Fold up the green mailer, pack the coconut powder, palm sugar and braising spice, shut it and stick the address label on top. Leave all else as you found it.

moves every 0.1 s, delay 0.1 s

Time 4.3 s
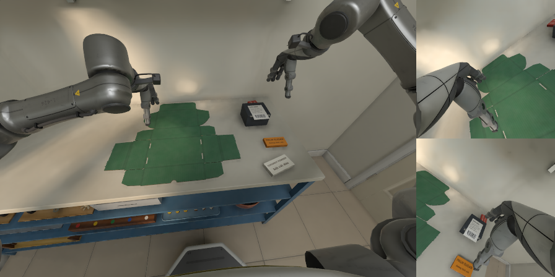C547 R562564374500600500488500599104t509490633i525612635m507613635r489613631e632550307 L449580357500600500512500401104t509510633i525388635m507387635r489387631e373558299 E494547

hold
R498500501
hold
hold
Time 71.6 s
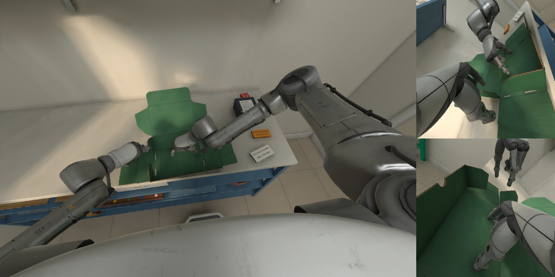C556 R470667337499600500400499497074t509489632i516610634m506547580r489544571e570572343 L425646325496588547426529439046t512492633i516407635m506453580r489456572e365606212 E492556

hold
hold
L501500500
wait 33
L492502497496506498500t500498498i500502498
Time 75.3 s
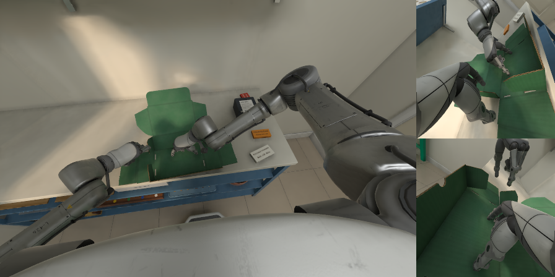C556 R470667337499600500400499497074t509489632i516611634m506547580r489544571e570572343 L425646325496588547426529439046t512492633i516407635m506453580r489456572e364605212 E492556

L481505495492511495500t501495494i500505494
L472508495490513494500t502492491i500508491
L472511495490513494500t502492492i500505494
L478509496493509496500t501496495i500504495
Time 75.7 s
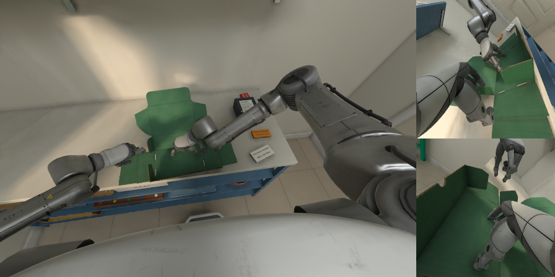C556 R470667337499600500400499497074t509489632i516610634m506547580r489544571e570572343 L418649323508592537420528447034t514484626i516414627m506453580r489456572e352586219 E492556

L483505498495505498500t501498497i501503497
L492504497496504498500t500499499
L497504498497504498500i500499500
L494504498497503499500t499497503i500505499m500500499r500500499
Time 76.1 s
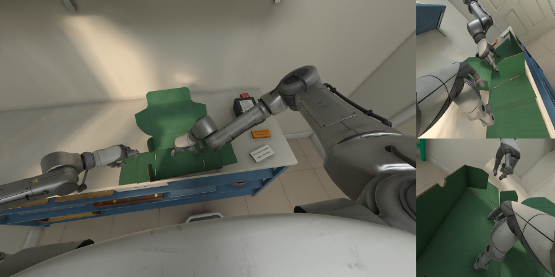C556 R470667337499600500400499497074t509489632i516610634m506547580r489544571e570572343 L413652321515594530417529453030t514481622i517418623m506453580r489456572e346562234 E492556

L489503499t500501501i500501500m501500500
L490503499497502499500t500499499i500501499m501500500
Re498505499 L491505497496503499500t500500498i500498500m500500501e506476534
L483510496494507497500m499500500r500500501e509479539
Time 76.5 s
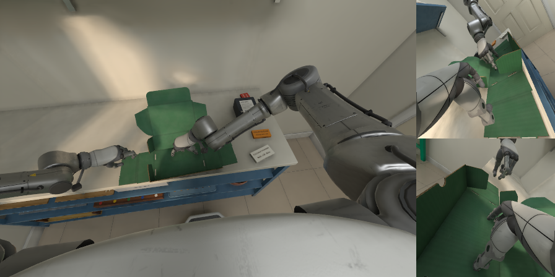C556 R470667337499600500400499497074t509489632i516610634m506547580r489544571e570572343 L409653321518595527416529454028t515480623i517419623m507453580r489456571e346549247 E492556

L475517493492510496500e511489541
L474522490490512496500e509502533
L479524491492510497500e506515522
L489524494495505498500e504523512
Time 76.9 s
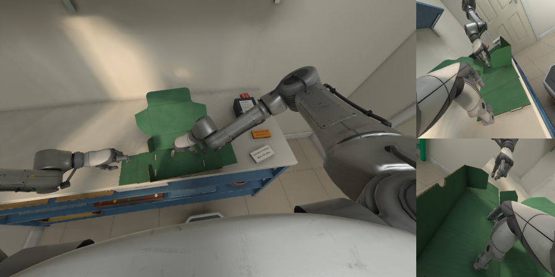C556 R470668336499600500400499497074t509489632i516610634m506547580r489544571e570572342 L399661317525596515412529463028t515480622i517419623m506453580r489456572e350545261 E492556

L498521498e502523505
L505513500499500500500e501516502
L507506501e501509502
L509501501
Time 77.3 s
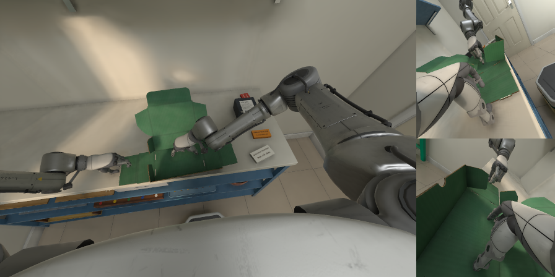C556 R470667336499600500400499497074t509489632i516610635m506547580r489544571e571572342 L399668317527596511411529465028t515480622i517419623m506453580r489456572e351552264 E492556

L509500502
L507494501501500499500
L505486501501500497500
L505481501502500496500t501496500
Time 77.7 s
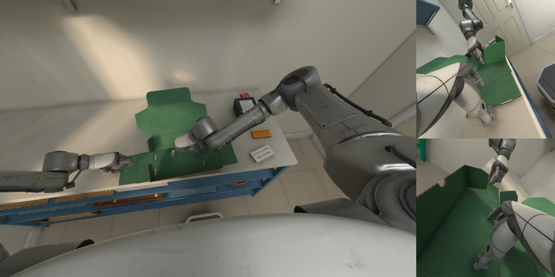C556 R470667336499600500400499497074t509489632i516610635m506547580r489544571e571572342 L401666317528596511411530465032t514484622i517419623m506453580r489456572e351552264 E492556

L506479501502500496500
L510480502502500496500t501493500
L513482502501500496500t502492500
L516485503502500494500t502489499
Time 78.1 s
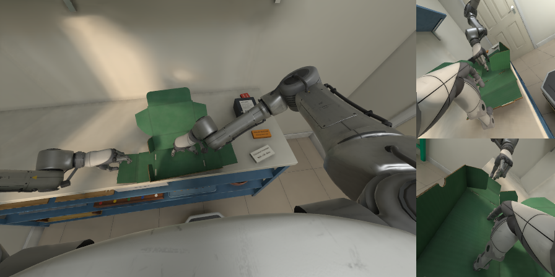C556 R470667337499600500400499497074t509489632i516610635m506547580r489544571e571572342 L403659318532594513413535465035t513487623i517419623m506453580r489456572e350548261 E492556

L519487504503500493500t502487499
L524487504502500494500t503484499
L528486505501500496500t503484499
L531484505501501495500t503483499
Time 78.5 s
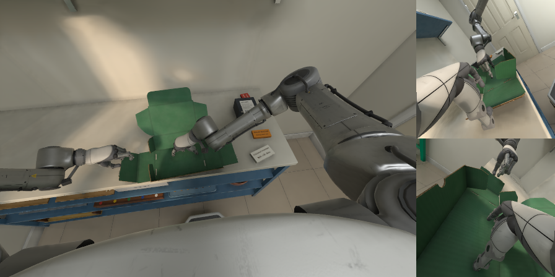C556 R470667337499600500400499497072t509489632i516608635m506547580r489544571e572572343 L409652319537592515415540466033t514485621i517419623m506453580r489456572e350547260 E492556

L529483505502500495500t502488500
Ri502489503 L524480504502500494500t501495501
L523479503503500494500t500499501e501497502
L525482504503500494500t500501501
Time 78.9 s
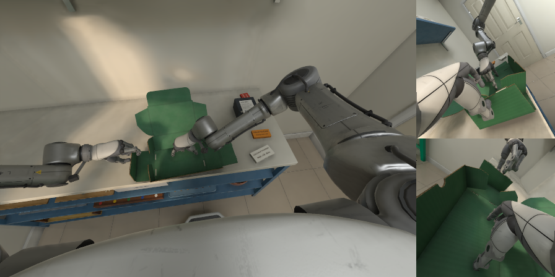C556 R470667336499600500400499497072t509490632i516609635m506547580r489544571e571572342 L420645321543589517418546467020t516472622i517419623m506453580r489456572e349546259 E492556

L527485505502500494500t500502500
L528489505502500493500t500503500
L529493505503500493500t500503500
L529498505503500493500t500503500
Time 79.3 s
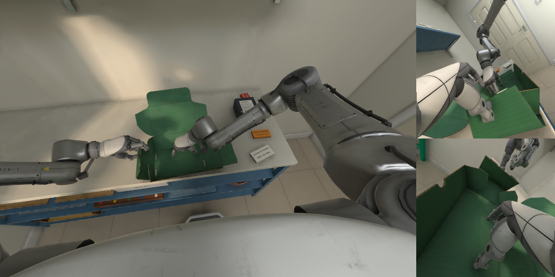C556 R470667336499600500400499497072t509490632i516608635m506547580r489544571e571572342 L431639323551584520422555469024t515476622i517419623m506453580r489456572e349547261 E492556

L528501505503500493500t500503500
Ri502490502 L519502503
L508501501501499498500t500502501
Lt500502501
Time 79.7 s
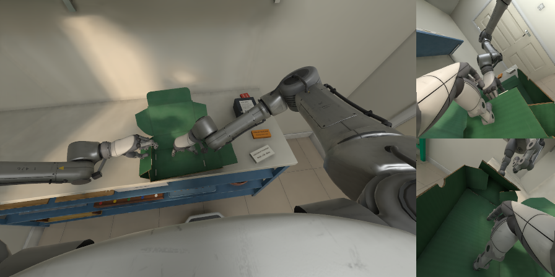C556 R470667336499600500400499497072t509490632i516608635m506547580r489544571e571572342 L440639325557579523426561471027t515479622i517419623m506453580r489456572e350554263 E492556

L499500500500500500500
L486499497499500503500t500503501
L470498494498500505500
L459501492498500506500e496476490
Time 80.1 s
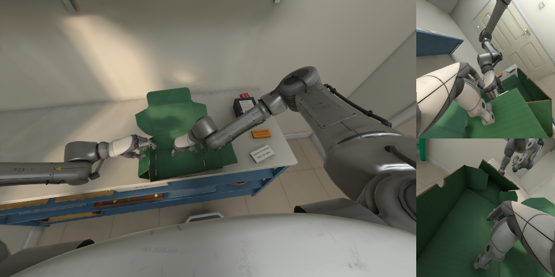C556 R470667336499600500400499497072t509490632i517609635m506547580r489544571e571572342 L436639324555581522425559470028t515480622i517419623m506453580r489456572e350553262 E492556

L458505492498500506500
L458508492498500504500t500501500
L457507492
L456502491t500499499
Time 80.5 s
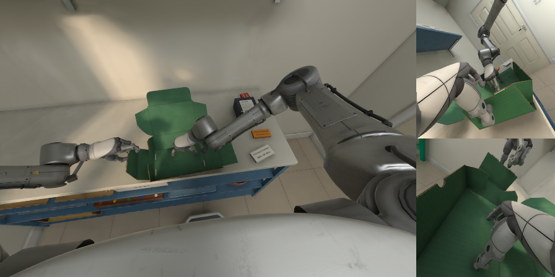C556 R470667336499600500400499497072t509490632i517609635m506547580r489544571e571572342 L418640321550584520422554468030t514482623i517419623m506453580r489456572e348545257 E492556

L456495492
Ri502489502 L457493495499501502500t500499500
L457495499498501505500
L458498503497500508500
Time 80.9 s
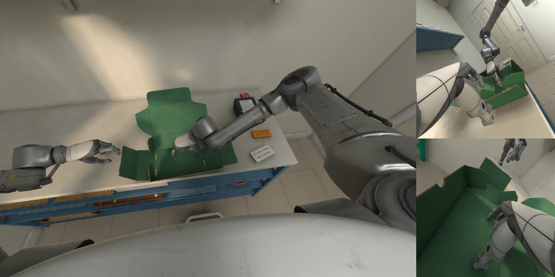C556 R470667337499600500400499497072t509490632i517609635m506547580r489544571e571572342 L400639318548585519421552469029t515481622i517419623m506453580r489456572e348542252 E492556

L459500505496500509500
L474501504497500507500
L490500502
hold
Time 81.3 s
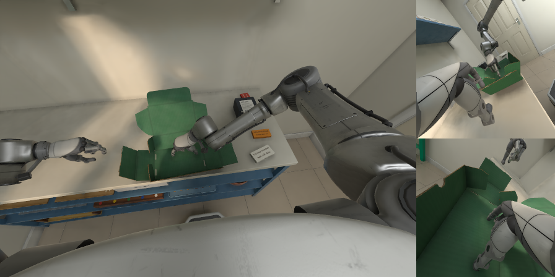C556 R470667336499600500400499497072t509489632i517609635m506547580r489544571e571572342 L386639319539591516416543467029t515481622i517419623m506453580r489456572e348539251 E492556

Ri501489503 L501500500
hold
hold
hold
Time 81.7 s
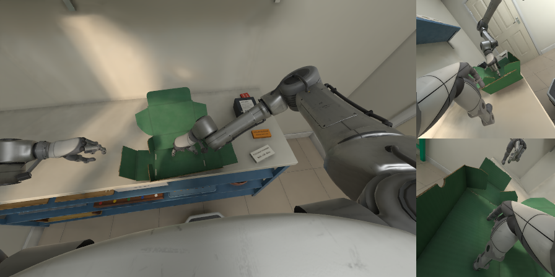C556 R470667336499600500400499497072t509489632i517608635m506547580r489544571e571572342 L386639319539591516416542467029t515481622i517419623m506453580r489456572e348539251 E492556

hold
hold
hold
Ri502490502
hold
hold
hold
hold
hold
hold
Ri501489502
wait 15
R503501498 L523491501498500504500t499503503i499496504
R503493498 L545484501496500508500t498507505i499492507
R503485498 L557481503496500511500t497510509i500494508
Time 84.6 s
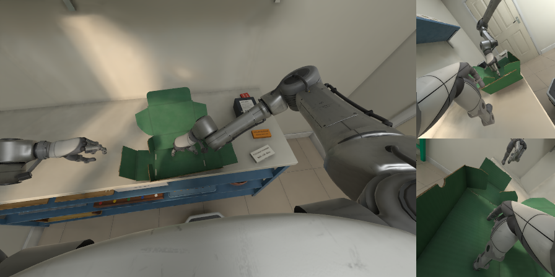C556 R470666336499600500400499497070t509491633i516608635m506547580r489544571e571571342 L389639319538592515415540466030t514482623i516417624m506453580r489456572e348538251 E492556

R506479497501500500500t501505502i500496501 L558484503497500511500t498509508i501492508
R521477491504499505500t501507501i499501499 L558491504497500510500t498511505i501490505
R539480483506497509500t502510500i499499498 L557498506496500510500t498509502i500490502
R550482479508497511500t501509500i499496498 L557506508496500509500t499510500i500489500
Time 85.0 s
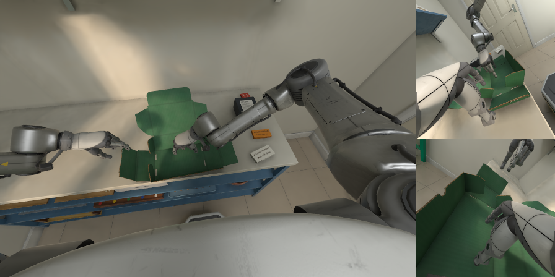C556 R474659335497600502400497497059t510498634i517598637m506547580r489544571e578568342 L411633320523597509410525464049t511494633i516404635m506453580r489456572e349532253 E492556

R551483478508497511500t500501500i500501500 L556512510497500509500t499510500i500490500
R550485477509497511500t500512500i500488500m500500498r500500498 L552520510497500508500t499508500i500490499
R549486475509497512500t500502500i500498499m501500500r500500501 L548526510498500507500t499506499
R549489473509498512500t501501498m500500501r500500501 L546530510498500506500
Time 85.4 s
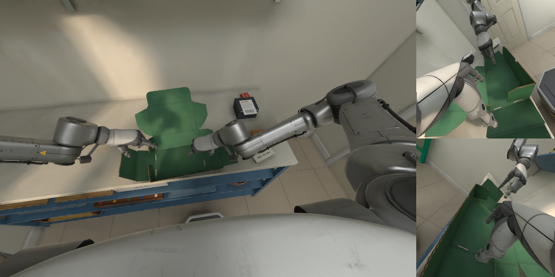C556 R492652327482597513402483491048t511507634i516594636m506547580r489544571e607575327 L432639325510599504408511463070t509508634i516390635m506453580r489456572e355534272 E492556

R549492470510498511500t500505499i501495499m500500499r500500499 L544533510498500505500
R547498467511499511500t500499499i500501500m499500500r501500500 L539536509499499504500
R545505465511500510500r500500501 L533539508500499504500
R537515465513503506500m500500501r500500501 L519537504
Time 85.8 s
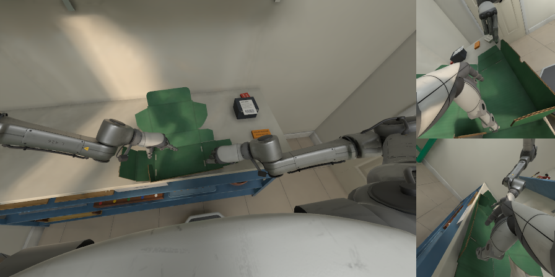C556 R511648316466590526406469485040t512512633i517589635m506547579r489544570e633582299 L450652329502600500407502463074t509510633i516388634m506453580r489456572e365546291 E492556

R528523468515506502500 L507532501
R515527478514509497500e503537428 L499526499
R505527488513511493500e492535451 L498520499
R497525497512512492500e484535469 L498513500
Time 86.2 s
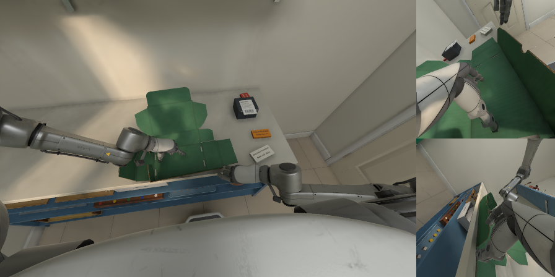C556 R523656305465582545406468486046t512508633i516593635m506547580r489544572e642595264 L455666331500600500407500462074t509510633i516388634m506453580r489456572e370560296 E492556

R495522501511512491500 L498508500
R496514501507509494500 Lt500498501
L498508500499500500500
R499501500500501499500 Lt501496501
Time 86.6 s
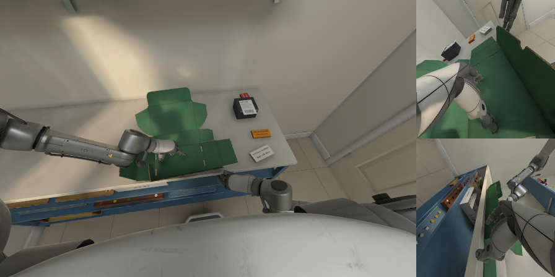C556 R522664306482577561402479497046t512508633i516593635m506547580r489544572e636607255 L455667331501600501407501462076t508512632i516388634m506453580r489456572e370562297 E492556

hold
hold
R504497507502499502500 Lt500496502i501499500
R508495516504498504500
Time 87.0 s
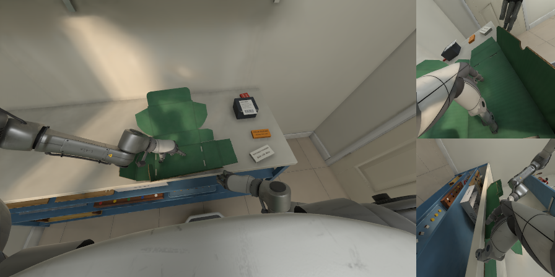C556 R522665306483577561402480498046t512508633i516593635m506547580r489544572e635608255 L455667331501600500407501462075t509512632i516388634m506453580r489456572e370562297 E492556

R508493524502496505500 Lt500495502
R502491527499494506500
R495489529496492505500
R488487528494491503500 Lt501494501
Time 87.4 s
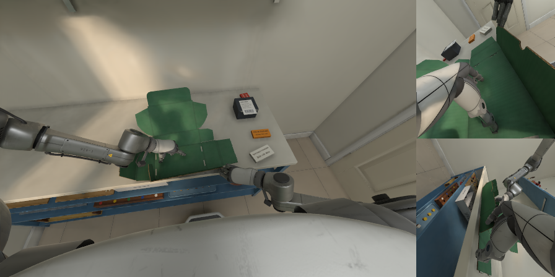C556 R524662315474575561404474492046t512508633i516593635m506547580r489544572e637606256 L455667332500600500407501462075t509512632i516388634m506453580r489456572e370561297 E492556

R483486525492491499500
R479486520489492496500i499502499 Li501499500
R476488516487492494500i499503499 Lt501492502
R475490512486493492500
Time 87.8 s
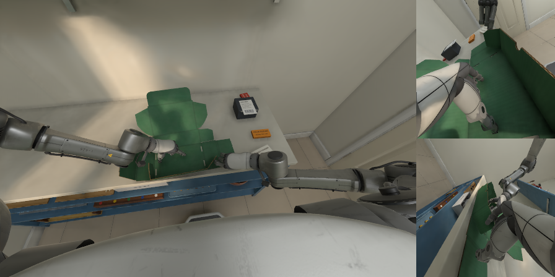C556 R517657324467581549405472483045t512508633i517591635m506547580r489544572e635595284 L455667331500600500407500462076t508512632i516388634m506453580r489456572e370561297 E492556

R473495507486495491500i499503500 Lt501492503i501500500
R472500503486497490500 Lt501491503
R472505499486500488500i500503500
R474507495488501488500e450474552
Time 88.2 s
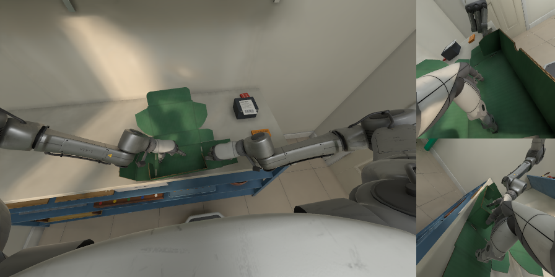C556 R507656327475592530404480481046t512508633i516594634m506547580r489544572e622579314 L455667331501600500407501462075t509512632i516387634m506453580r489456572e370561296 E492556

R476509489488502489500e452481542 Lt501491503
R479510485488501491500i500501500e460489530
R484510479492501495500e473502516 Lt501491503
R489509478497500498500i501500500e486513504
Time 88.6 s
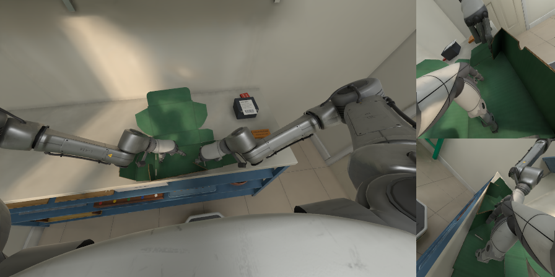C556 R498660322490599514401492485047t512508633i516595634m506547580r489544572e604572330 L455667331500600500407500462075t509511633i517387634m506453580r489456572e370561296 E492556

R495506484i501499500 Li501502501
hold
R500500499 Lt501491503
hold
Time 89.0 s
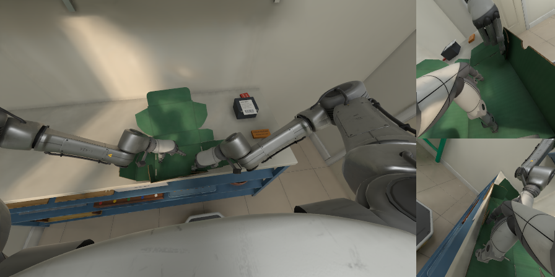C556 R495662316492599511401493486047t512508633i516594634m506547580r489544572e601576331 L455667331500600500407500462075t509511633i517387634m506453580r489456572e370561296 E492556

hold
R501498501 Lt501490503
R505487507501500500500
R510474513502500501500i500499500 Li500502501
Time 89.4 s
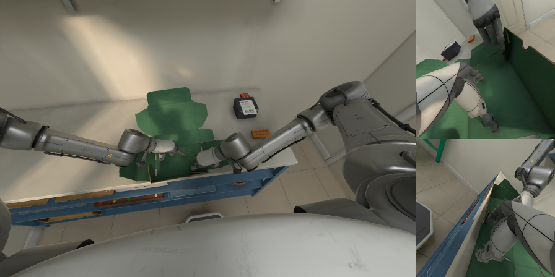C556 R495662316492599511401493486046t512508633i516594634m506547580r489544572e601576331 L455667331500600500408500462074t509511633i517387634m506453580r489456572e370561296 E492556

R516468512506499503500
R521470508509499506500 Li500503501
R524474503511498509500
R526478503510498510500
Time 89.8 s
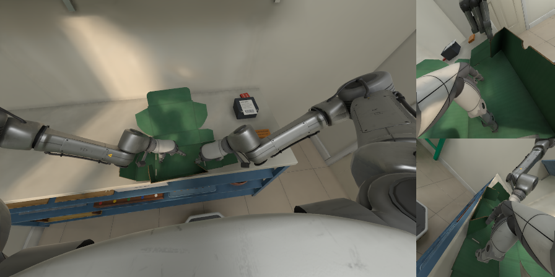C556 R501651321487597519402490484046t512508633i516593634m506547580r489544572e610567328 L455667331500600500407500462074t509510633i516387634m506453580r489456572e371561296 E492556

R528490516503501508500
R528502533495503505500
R528508543491505504500 Li501503501
R527509545491505503500
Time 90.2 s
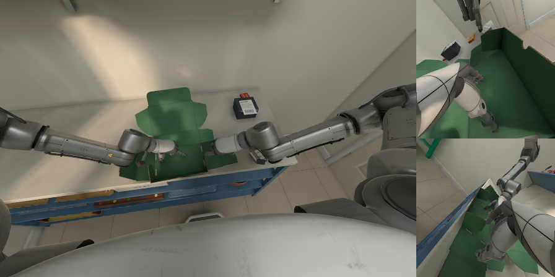C556 R511646328477594523403480484046t512508633i516593634m506547580r489544572e624565317 L455667331500600500407500462074t509511633i516387634m506453580r489456572e370561297 E492556

R526513544491505503500
R522516544490505503500
R518520545489506503500 Li501504501
R514521545490506502500 Lt502489503
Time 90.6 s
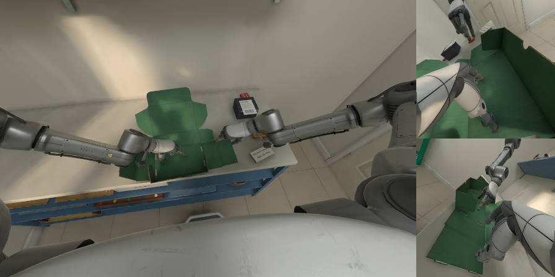C556 R522651346473596512404474494046t512508633i516593634m506547580r489544572e625561317 L455667331500600500407500462074t509511633i516387634m506453580r489456572e370561296 E492556

R507519547492505502500
R500514548495503501500 Li501505501
R492509550498502500500 Li501506502
R486505547 Li501508502
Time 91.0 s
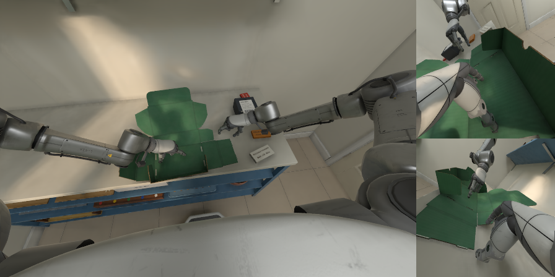C556 R525659365470596501405470504046t512508633i516593634m506547580r489544572e615563325 L455667331500600500407501462075t509511633i517387634m506453580r489456572e370561296 E492556

R475503535 Li501510503
R468502519 Li501511503
R475501496 Li500512503
R488499478 Lt502487503i500514504
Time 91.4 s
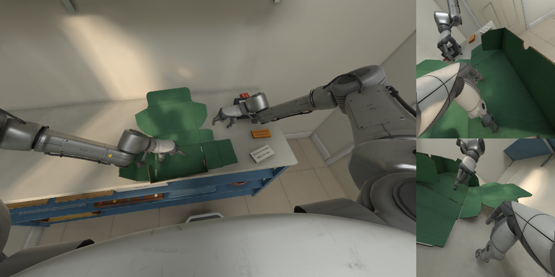C556 R516661380471596501405471505046t512508633i516593634m506547580r489544572e602566333 L455667331501600500408501462075t509511633i517388634m506453580r489456572e370561296 E492556

R500499469
R504499468 Li500514503
R505500469
R504501466500500500500 Lt502487503i501511502
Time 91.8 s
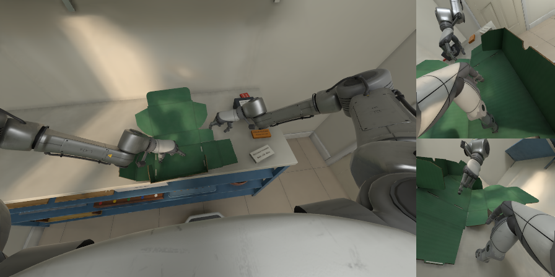C556 R514660370471596502404471505046t512508633i515594634m506547580r489544572e607567330 L455667331501600501407501462073t509511633i516390635m506453580r489456572e370561296 E492556

R502500465505503500500
R501499465510507499500i502500501 Li501512503
R498498466513510499500 Lt502487503
R493498467514510499500 L497509499
